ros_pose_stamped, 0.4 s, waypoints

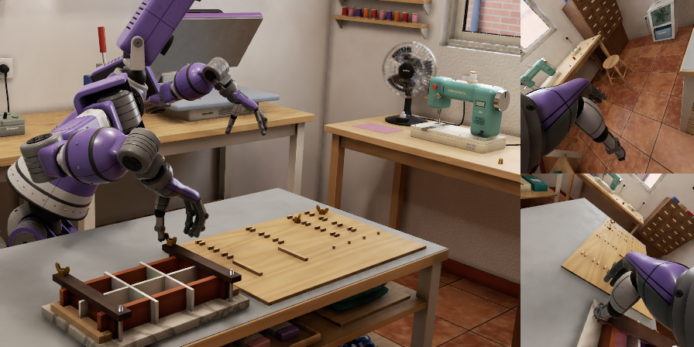R 228 -588 96, 0 0 -100, 82 57 0, 52, tips 16 10 125, 22 78 126, 4 77 125, -13 78 122. L 455 302 122, 0 0 -100, -100 0 0, 96, tips 15 12 123, 21 -106 124, 4 -106 125, -13 -107 122. Base. Camera 218 -2100 654, 12 96 -27, 99 -11 4
right_pose: {position: {x: 0.2283, y: -0.5881, z: 0.0962}, orientation: {x: -0.463, y: -0.886, z: 0.002, w: 0.001}}
right_gripper: {position: 0.0524}
right_thumb: {thumb_x: 0.0159, thumb_y: 0.0099, thumb_z: 0.1247}
right_index: {index_x: 0.0215, index_y: 0.0776, index_z: 0.1255}
right_middle: {middle_x: 0.0040, middle_y: 0.0770, middle_z: 0.1254}
right_ring: {ring_x: -0.0130, ring_y: 0.0778, ring_z: 0.1218}
left_pose: {position: {x: 0.4549, y: 0.3017, z: 0.1215}, orientation: {x: 0.708, y: -0.707, z: -0.001, w: 0.000}}
left_gripper: {position: 0.0960}
left_thumb: {thumb_x: 0.0150, thumb_y: 0.0120, thumb_z: 0.1231}
left_index: {index_x: 0.0211, index_y: -0.1056, index_z: 0.1242}
left_middle: {middle_x: 0.0040, middle_y: -0.1062, middle_z: 0.1253}
left_ring: {ring_x: -0.0126, ring_y: -0.1069, ring_z: 0.1215}
base: {forward: 0.0000, left: 0.0000, turn_left: 0.000}

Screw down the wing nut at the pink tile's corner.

right_pose: {position: {x: 0.2549, y: -0.5921, z: 0.0967}, orientation: {x: -0.463, y: -0.886, z: 0.000, w: 0.001}}
right_gripper: {position: 0.0433}
right_thumb: {thumb_x: 0.0171, thumb_y: 0.0196, thumb_z: 0.1238}
right_index: {index_x: 0.0214, index_y: 0.0780, index_z: 0.1255}
right_middle: {middle_x: 0.0040, middle_y: 0.0771, middle_z: 0.1254}
right_ring: {ring_x: -0.0130, ring_y: 0.0774, ring_z: 0.1217}
left_pose: {position: {x: 0.4553, y: 0.3017, z: 0.1212}, orientation: {x: 0.708, y: -0.707, z: -0.001, w: 0.000}}
base: {forward: 0.0000, left: -0.0001, turn_left: 0.000}
